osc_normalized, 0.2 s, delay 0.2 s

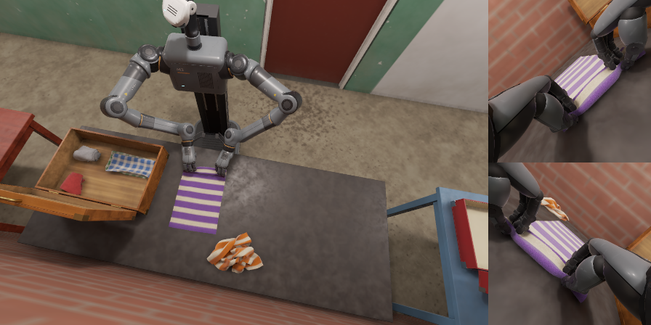R 471 -8 782, 31 6 -95, 94 14 32, 6, tips 17 33 124, 24 56 125, 6 56 125, -14 58 121. L 473 140 781, 30 -9 -95, -91 27 -31, 7, tips 17 -33 124, 24 -54 125, 6 -58 125, -14 -58 121. Base. Camera 930 286 1999, -39 -1 -92, -9 100 3

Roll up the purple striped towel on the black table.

[0.000, 0.000, 0.000, 0.000, 0.000, 0.000, 1.00, 0.007, 0.096, -0.036, -0.001, -0.041, -0.021, 0.000, -0.019, -0.013, 0.007, -0.036, 0.001, 0.000, 0.000, 0.000, 0.000, 0.000, 0.000, 1.00, 0.006, -0.030, -0.018, 0.002, 0.020, -0.008, 0.000, -0.007, 0.000, 0.004, 0.026, 0.001, 0.000, 0.000, 0.000]
